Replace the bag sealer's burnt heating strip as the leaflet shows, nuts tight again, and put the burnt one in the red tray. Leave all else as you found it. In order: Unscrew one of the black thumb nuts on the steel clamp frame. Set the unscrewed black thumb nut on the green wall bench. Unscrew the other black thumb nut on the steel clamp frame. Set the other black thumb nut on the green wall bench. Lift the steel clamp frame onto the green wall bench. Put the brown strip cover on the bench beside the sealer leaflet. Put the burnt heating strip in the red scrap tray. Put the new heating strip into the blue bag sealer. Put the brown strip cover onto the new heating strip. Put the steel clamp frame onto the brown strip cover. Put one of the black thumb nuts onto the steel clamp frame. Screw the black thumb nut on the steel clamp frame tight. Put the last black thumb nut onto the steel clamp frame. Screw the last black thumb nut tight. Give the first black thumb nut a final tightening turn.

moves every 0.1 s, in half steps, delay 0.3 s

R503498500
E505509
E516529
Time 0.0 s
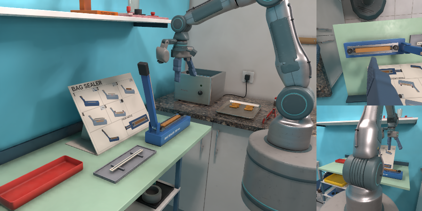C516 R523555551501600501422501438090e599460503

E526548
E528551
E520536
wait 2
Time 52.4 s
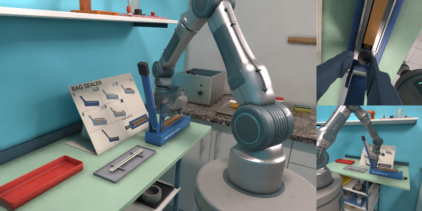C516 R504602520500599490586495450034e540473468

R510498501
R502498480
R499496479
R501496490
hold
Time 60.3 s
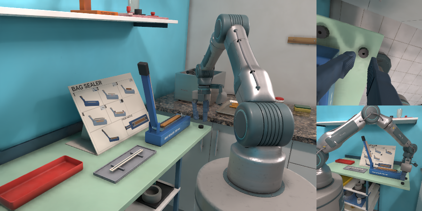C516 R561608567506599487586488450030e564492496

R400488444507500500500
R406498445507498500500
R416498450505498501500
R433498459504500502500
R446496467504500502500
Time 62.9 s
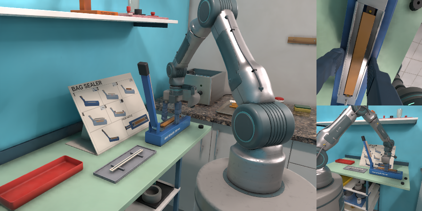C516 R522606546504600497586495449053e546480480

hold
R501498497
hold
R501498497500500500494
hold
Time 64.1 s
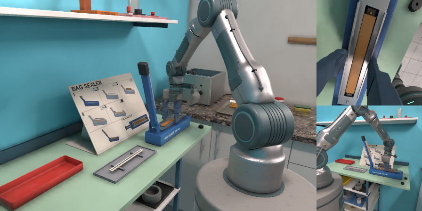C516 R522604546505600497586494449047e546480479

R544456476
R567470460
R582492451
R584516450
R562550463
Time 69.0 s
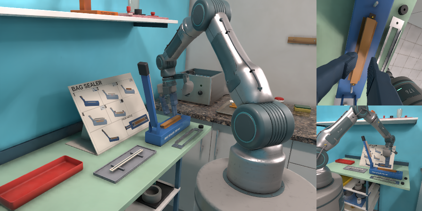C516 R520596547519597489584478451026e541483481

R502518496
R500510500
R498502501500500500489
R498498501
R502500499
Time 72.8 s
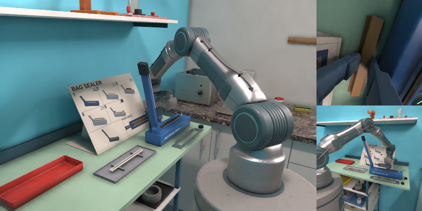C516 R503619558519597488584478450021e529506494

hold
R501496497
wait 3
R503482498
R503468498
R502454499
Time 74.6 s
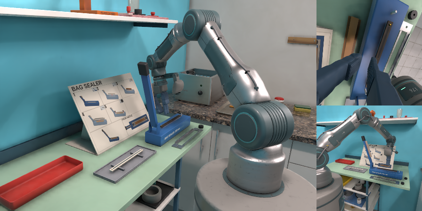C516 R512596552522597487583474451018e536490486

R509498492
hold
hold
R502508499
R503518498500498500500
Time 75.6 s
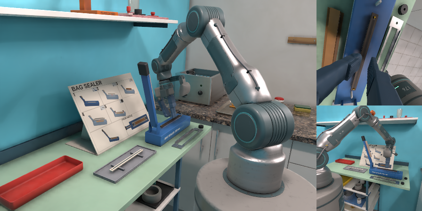C516 R520599548527595484582469452018e537488485

R503512498
R500508500
hold
R499500498
R501498497500500500491
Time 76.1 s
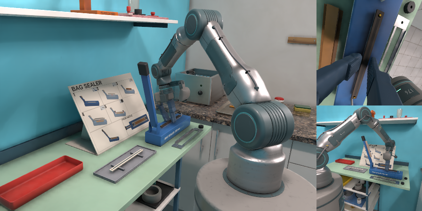C516 R520605548527595484582469452018e537491487

hold
hold
hold
hold
hold
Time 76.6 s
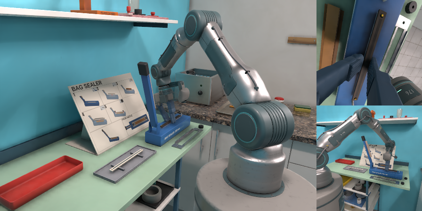C516 R519606548527595484582469452013e536491487

hold
hold
R503498498
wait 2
R503482498
R503468498
R507458491
R515460482
R531470463
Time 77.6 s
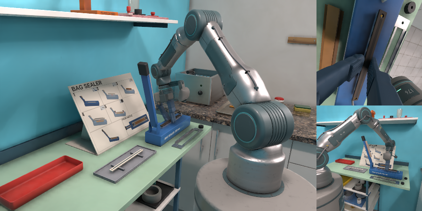C516 R519604548527595484582469452012e536491487

R547480447
R561488429
R569492420
R573496411
R569496404
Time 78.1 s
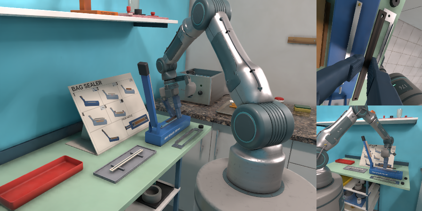C516 R527597540527595485582469452012e541482480

R552496395
R529496388
R498496385
R471496387
R452498391
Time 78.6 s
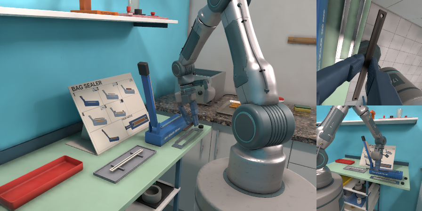C516 R543597515526595485582470452012e551468465

R443498394
R438498395
R438498395
R440498394
R439496395
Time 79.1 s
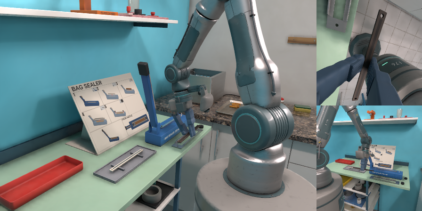C516 R535597489528595486582469452012e549461449

R437496396
R436498398
R427498406497502502500
R414498416
R400498433
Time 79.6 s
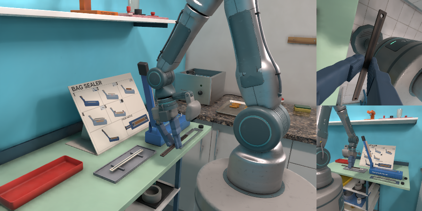C516 R518597461528595486582469452012e545459436

R392498450
R384498469
R381498480
R380498485
R380498485
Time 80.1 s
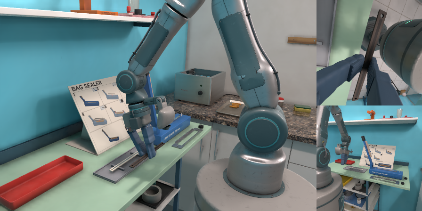C516 R495597442528595485582469452012e533462430

R380498485
R379500484
R380500485
R380500485
R382498486
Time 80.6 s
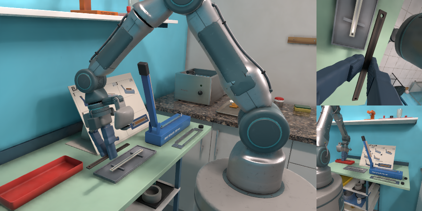C516 R460596438527595485582468452012e514472430

R387498486
R397498487
R407500488
R424504489
R441510491
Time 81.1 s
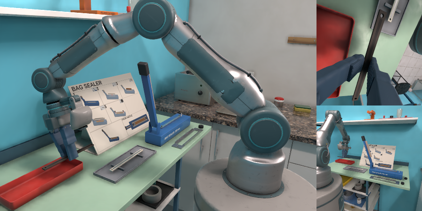C516 R430596435527595485582469452012e496488430

R461518493
R476524495
R491516496
R498504497
hold
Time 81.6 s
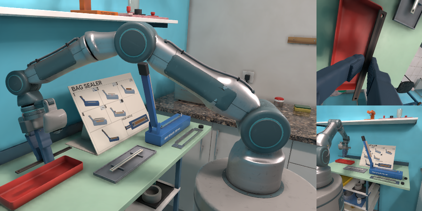C516 R413600433527595485582469452012e484503429

hold
R499512498
R497528499
R497542499500498500500
R499544498
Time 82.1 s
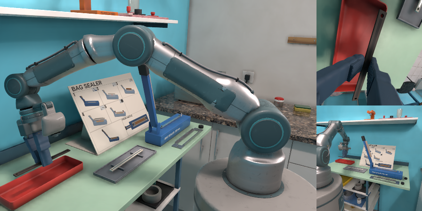C516 R412601433526595484582469452012e483505429

R500542500
R502538499
R503530498
R503522498
R503516498
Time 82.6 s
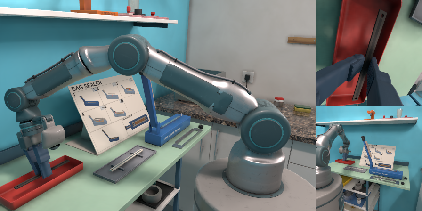C516 R411613433527595485582469453012e480512430

R502514499
hold
hold
hold
hold
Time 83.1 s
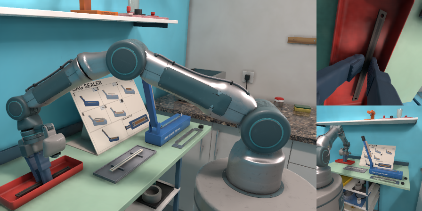C516 R411619433527595485582469453012e478515430

R502494496500500500510
R504490495500500500505
hold
hold
hold
hold
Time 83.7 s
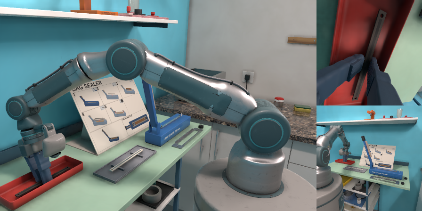C516 R411618433527595484582469453018e478515430

hold
hold
R502484499
R504468500
R507456500
R514454504
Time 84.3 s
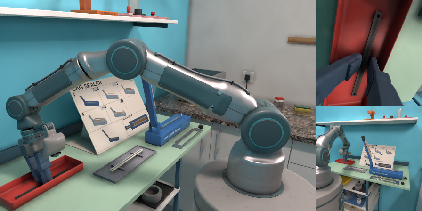C516 R411618433527595484582469453017e479514430

R527454514
R547458526
R570470540
R585484550
R595494556
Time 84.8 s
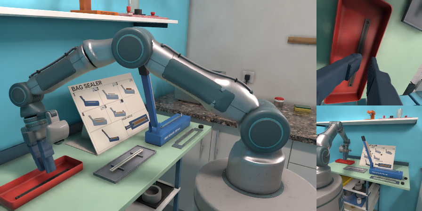C516 R414608434527595485582469452017e482507430

R598496556
R601496557
R602496559
R599496558
R595496555
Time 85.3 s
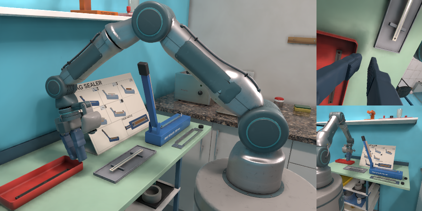C516 R438605449526595484583469453017e495490437

R587496549
R576498543
R563498537
R552498530
R543496521502500499500
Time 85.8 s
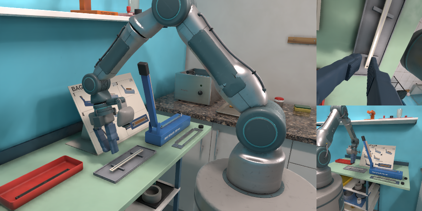C516 R463604464526595484583469453017e509480444

R533496518
R520496511
R509498504
hold
hold
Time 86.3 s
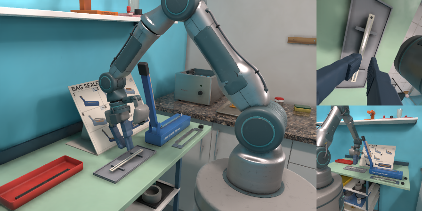C516 R475604471526595484582469452017e515476447

R502512496
R502528496
R502538496
R501538497500502500500
R502534496
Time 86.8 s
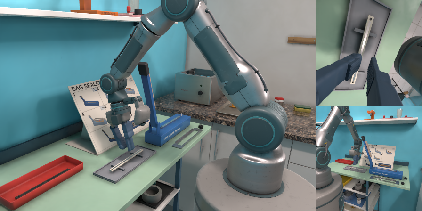C516 R475607471527595484582469452017e515476448

R502526496
R502522496
R501518497
R500510500
R498504501
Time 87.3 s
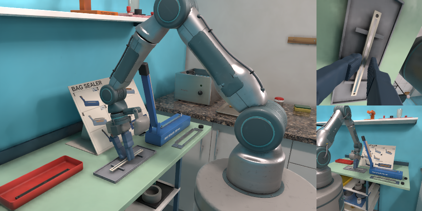C516 R475616471527595484582469452017e510481451

hold
hold
R502498499502500499492
hold
hold
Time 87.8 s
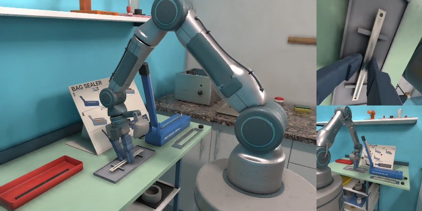C516 R474618471527595484582469452017e509483452

hold
hold
hold
R501484497
R501468497
R502454496
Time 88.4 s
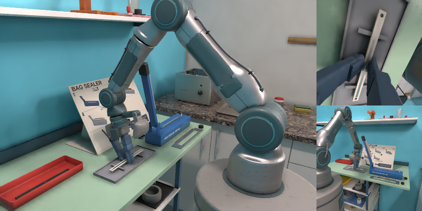C516 R474618471527595485582469452013e508483451

R507448496
R513438490
R521430480
R540436462
R562450444
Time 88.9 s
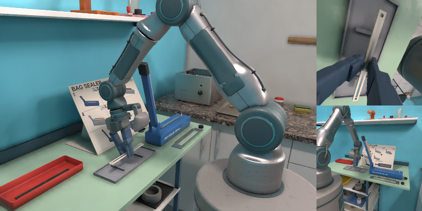C516 R475610471527595485582469452013e513478449

R580472431
R590488425
R597496432
R604498452
R602498499
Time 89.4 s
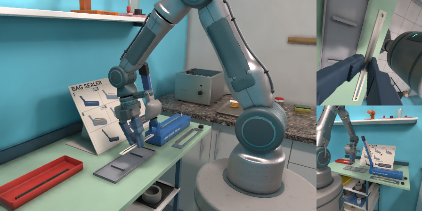C516 R485597462527595485582470451013e527466439

R595498546
R582498582
R569498596
R562498603
R562498605
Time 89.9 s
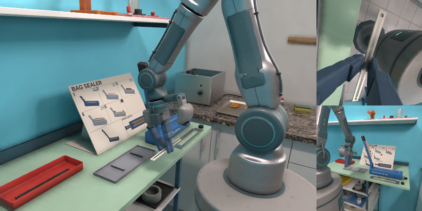C516 R513597454526595484582469452013e543459434

R563498604
R563498604
R561498605
R560498606
R548498611
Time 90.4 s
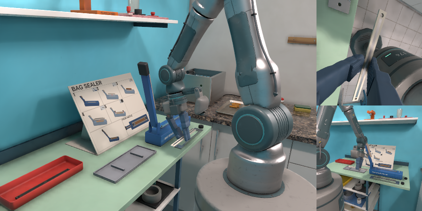C516 R530597481527595483582469452013e548461446

R532498614
R502500616
R474500612
R448500604
R435498593
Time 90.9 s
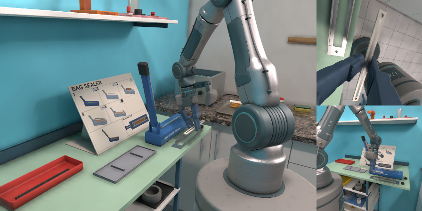C516 R543597509527595483582468452013e551466461

R434500580
R440500571502500503500
R451500558
R462500546
R471506534
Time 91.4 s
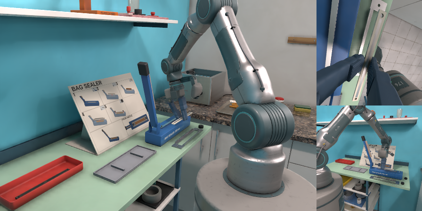C516 R532597534528595484581468452013e543478477

R479510527
R488506514
hold
hold
hold
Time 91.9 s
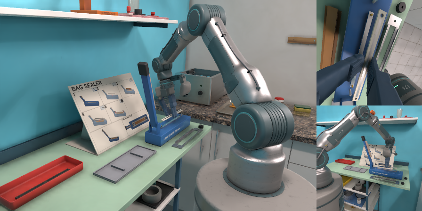C516 R520598547527595484582469451013e538487484

R502508499500498500500
R503516501
R504518500
R503514498
R502512496
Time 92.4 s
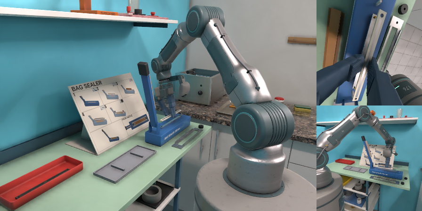C516 R519599548527595485582469451013e537488485

R501510497
R501508497
R502508499
R503508498
R503506498
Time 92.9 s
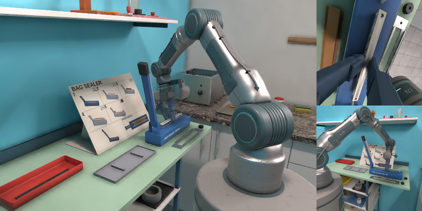C516 R519603548527595485582469452013e537490487

hold
hold
hold
R502498496500500500510
R502498496500500500505
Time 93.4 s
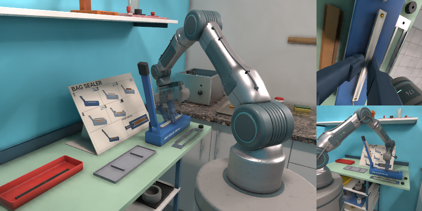C516 R519606548527595485582469452013e536491487

hold
hold
hold
hold
hold
hold
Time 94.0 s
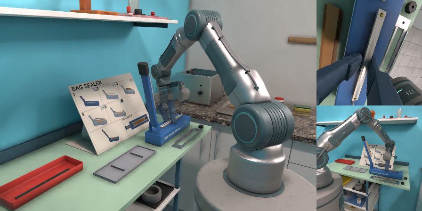C516 R519606548527595485582469452017e536491487

R503486498
R502474499
R500464500
R492462502501500502509
R475466513502500503500
R459474524503500505500
R448490531504500507500
R447506532505500509500
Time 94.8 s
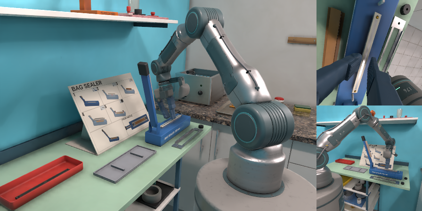C516 R519600549527595485582469452021e537489485

R456518524504500507500
R471528515503500505500
R485532506
R495528503
R500516500
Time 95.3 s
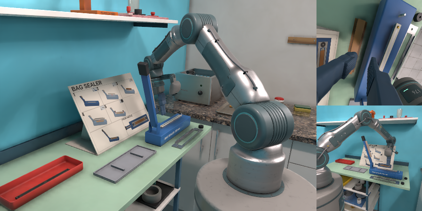C516 R507598556522597488584475451027e532495488

R502504499501500502500
hold
hold
R503510498
R503526498
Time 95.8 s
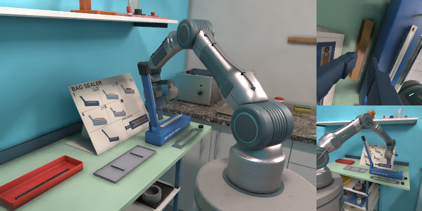C516 R503605558520597489584477451027e531499490

R502536496
R502538496501502502500
R502534496
R503528498
R503522498
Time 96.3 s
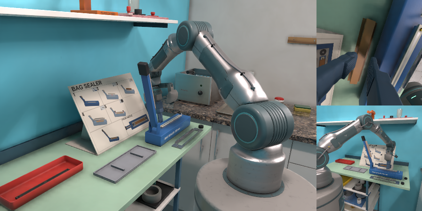C516 R504610558520597489584477451027e530501492

R502516499
R499508498
R497502499500500500488
hold
R502498499
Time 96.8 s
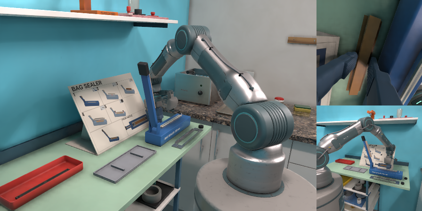C516 R504618558519598489584478450027e529504494

hold
hold
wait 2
R502484496
R502468496
R502452499
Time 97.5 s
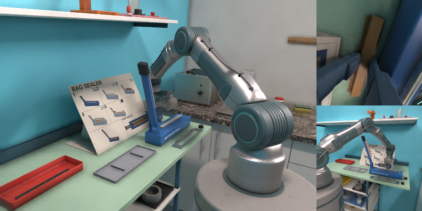C516 R503619558519597489584478450020e529505494

R502444499
R503430498
R509420495
R533432480
R557454466
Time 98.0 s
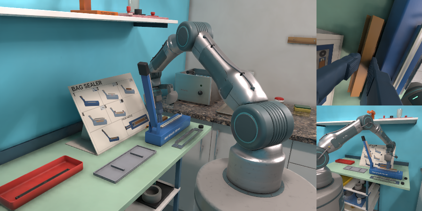C516 R503611558519598489584478450020e530501492

R563476462
R557490466
R545502470
R535506477
R521502488
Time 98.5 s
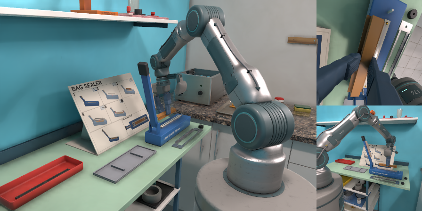C516 R514597551519598489584478450020e537488484

R510498494
hold
hold
R500506500500498500500
R500516500
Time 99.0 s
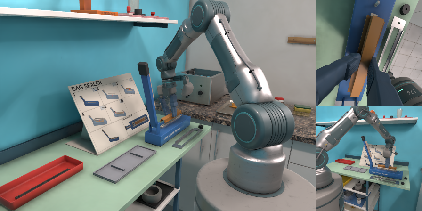C516 R520598548519597489584478450020e541484482

R502520499
R501516497
R502510496
R503508498
R502506499
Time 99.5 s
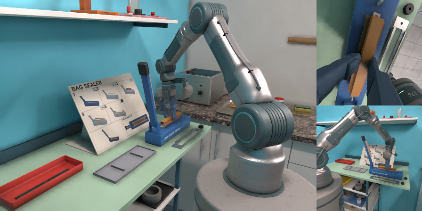C516 R520601548519597489584477451020e540485483

R502508499
R501508497
R502508496
hold
hold
